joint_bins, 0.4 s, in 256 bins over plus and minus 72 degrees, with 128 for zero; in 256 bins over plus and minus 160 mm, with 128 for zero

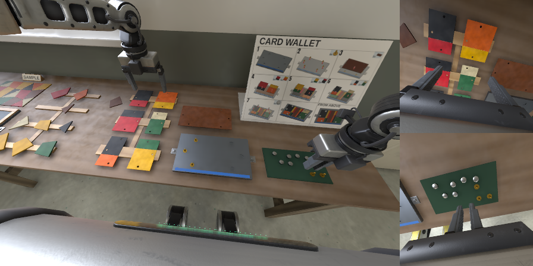R joints 69 84 -81 134 -99 83 -128, 295 -306 64, 0 1 -100, -2 -100 -1, 15. L joints 110 36 -122 77 -69 75 33, 532 240 124, 0 0 -100, -1 -100 0, 106. Torso joints 330. Base. Head 5 54. Camera 113 7 434, 59 6 -81, 10 -100 0

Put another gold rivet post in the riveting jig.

123 135 125 122 125 119 116 36 128 128 128 128 128 128 128 246 128 128 128 128 128 128
